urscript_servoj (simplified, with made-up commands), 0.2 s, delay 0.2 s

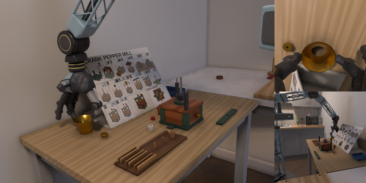R joints -53 70 4 65 -5 44 -2, 544 685 882, 0 0 -100, 50 87 0, 78, tips 0 -56 176, 30 100 174, 0 45 178, -30 102 174. Torso joints 692. Base. Camera -302 478 1212, 96 0 -28, -2 -100 -6
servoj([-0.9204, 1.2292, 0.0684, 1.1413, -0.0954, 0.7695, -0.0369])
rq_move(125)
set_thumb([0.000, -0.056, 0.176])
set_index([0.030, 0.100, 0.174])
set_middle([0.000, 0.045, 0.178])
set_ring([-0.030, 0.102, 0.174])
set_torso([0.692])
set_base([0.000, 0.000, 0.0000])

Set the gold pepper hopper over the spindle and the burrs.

servoj([-0.9193, 1.2145, 0.0689, 1.1541, -0.0953, 0.7710, -0.0370])
rq_move(150)
set_thumb([0.000, -0.045, 0.175])
set_index([0.030, 0.096, 0.175])
set_middle([0.000, 0.030, 0.175])
set_ring([-0.030, 0.108, 0.170])
set_base([0.000, 0.000, 0.0006])
